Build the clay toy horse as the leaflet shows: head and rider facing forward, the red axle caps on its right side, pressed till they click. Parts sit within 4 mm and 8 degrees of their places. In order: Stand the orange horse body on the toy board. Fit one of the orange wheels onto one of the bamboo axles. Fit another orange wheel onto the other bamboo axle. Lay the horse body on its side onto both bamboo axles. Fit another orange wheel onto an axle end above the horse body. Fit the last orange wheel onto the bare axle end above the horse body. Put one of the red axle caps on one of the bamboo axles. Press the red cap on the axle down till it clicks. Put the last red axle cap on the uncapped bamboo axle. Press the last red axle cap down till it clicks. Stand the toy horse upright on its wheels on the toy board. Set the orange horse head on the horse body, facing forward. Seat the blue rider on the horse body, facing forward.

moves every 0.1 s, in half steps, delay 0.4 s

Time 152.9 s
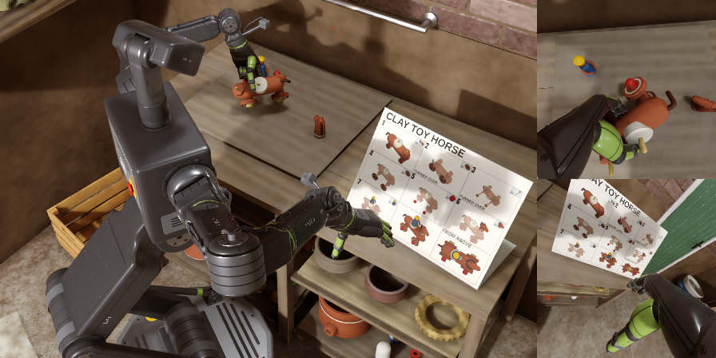C544 R540788500499600499591501541096t515488623i521606624m504606625r487607622l472604602e478714429 L481809678515571431476435428050t515486624i524421625m506422626r490457556l478458551e394769672

L514492485467486506500
L514492485469486505500
L513492483470484507500
L513492483469484508500
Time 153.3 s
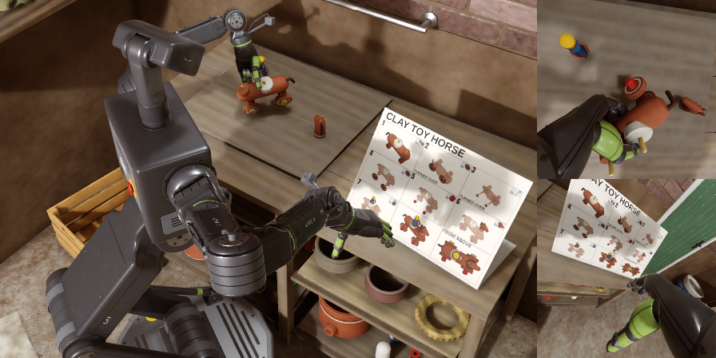C544 R540788500499600499591501541096t515488623i521606624m504606625r487607622l472604602e478714429 L484807674521553418488418444050t515485624i524421626m506421626r490457556l478458551e400774672

L511496485470486507500
L511504487475488506500
L506516491482492503500
L503526493491496501500
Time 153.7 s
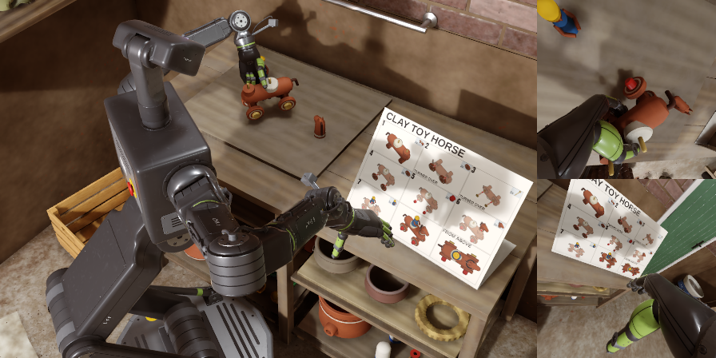C544 R540788500499600499591501541096t515488623i521606624m504606625r487607622l472604602e478714429 L487806671529533410499406465050t515485624i524420626m506421626r490457556l478458551e405778671

L499524496
L498516497
L499504498
L499498498
